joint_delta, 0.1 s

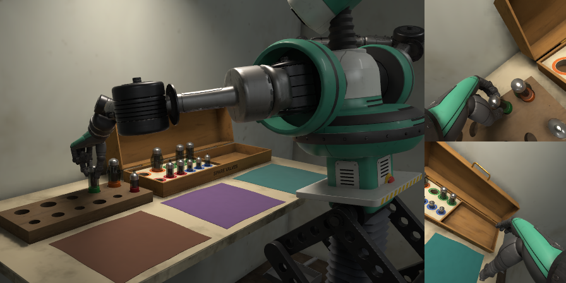R joints 12 111 6 127 87 -57 45, 459 -305 1039, 0 0 -100, 100 0 0, 96, tips 15 -12 123, 21 106 124, 4 106 125, -13 107 122, -28 104 102. L joints 84 64 -85 92 59 -53 41, 609 331 868, 0 1 -100, -100 -5 0, 23, tips 15 -29 124, 24 -67 125, 7 -66 125, -10 -40 62, -21 -40 55. Torso joints 224. Base. Camera -399 932 1209, 66 -72 -21, -73 -68 2

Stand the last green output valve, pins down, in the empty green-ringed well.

L500500500500500500500485t501490497i499504499m500506498r500500497l501500499 B500500500
